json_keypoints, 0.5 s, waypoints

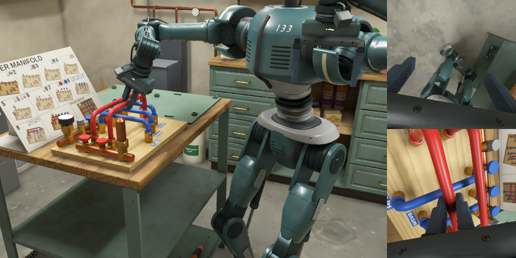R 455 -285 1004, 21 -39 -90, 44 -78 44, 15. L 270 309 1186, 0 1 -100, 58 -82 0, 110. Base. Camera 968 781 1399, -55 -74 -39, -81 59 0
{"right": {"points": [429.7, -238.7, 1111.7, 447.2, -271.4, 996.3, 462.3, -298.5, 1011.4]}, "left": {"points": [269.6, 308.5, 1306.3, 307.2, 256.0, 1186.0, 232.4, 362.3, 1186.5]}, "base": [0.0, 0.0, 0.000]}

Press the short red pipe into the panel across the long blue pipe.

{"right": {"points": [429.4, -239.7, 1099.2, 448.6, -274.1, 985.0, 460.7, -295.8, 997.0]}, "left": {"points": [269.8, 308.4, 1306.2, 306.9, 255.7, 1185.9, 233.0, 362.7, 1186.5]}, "base": [-0.5, 0.1, -0.001]}
